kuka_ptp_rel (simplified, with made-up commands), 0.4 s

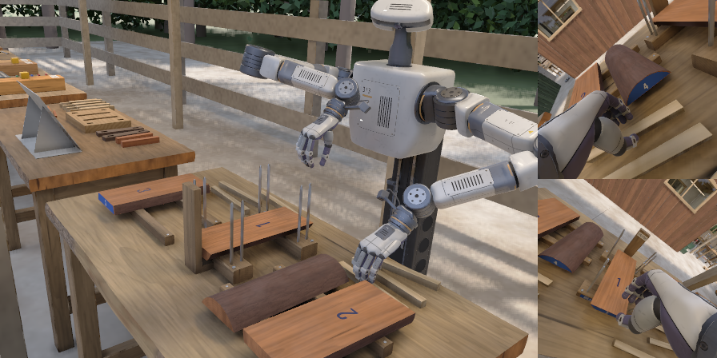R joints 105 13 -96 130 -116 98 -57, 393 25 236, 6 5 -100, 99 -9 5, 27, tips 15 26 125, 21 68 126, 4 68 126, -12 68 122, -27 71 109. L joints 67 80 -100 123 -156 39 -107, 465 317 40, 9 -6 -99, -99 8 -9, 27, tips 15 -26 124, 21 -67 125, 4 -68 125, -12 -69 121, -27 -71 109. Torso joints 758. Base. Camera 1307 1022 688, -56 -75 -35, -81 59 3

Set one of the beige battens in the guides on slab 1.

R: GRIP(27.3)
L: PTP_REL {A1 -2.88, A2 -1.64, A3 -0.23, A4 -2.19, A5 -4.55, A6 -1.31, A7 3.47}
L: GRIP(27.6)
